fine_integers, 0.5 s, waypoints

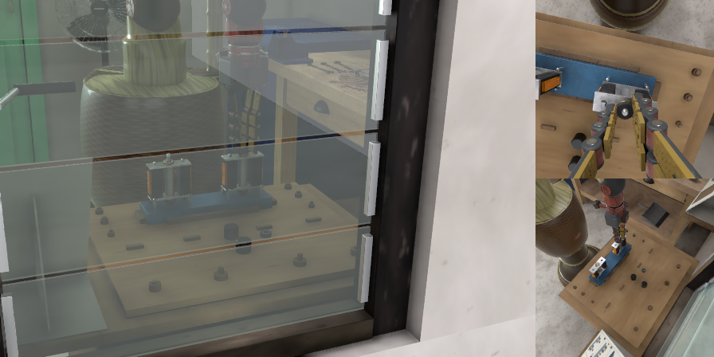R 482 40 158, 1 0 -100, -18 98 -1, 19. Base. Camera 1772 -566 596, -83 43 -34, 45 89 2
48212,4018,15764,-2818,31183,-88,1941,0,0,0

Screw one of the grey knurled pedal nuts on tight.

48265,4030,15807,13925,28016,101,0,1,-14,-2
